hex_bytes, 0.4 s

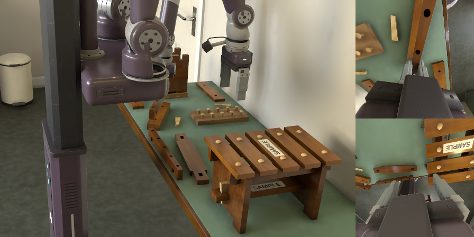R 188 526 1359, 0 100 1, 34 1 -94, 94. L -26 744 1850, 0 100 0, -99 0 17, 18. Base. Camera 842, 2 42 91, 100 -5 0

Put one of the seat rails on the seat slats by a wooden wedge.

8008008008008008000007FE800917800800800FFA800800800
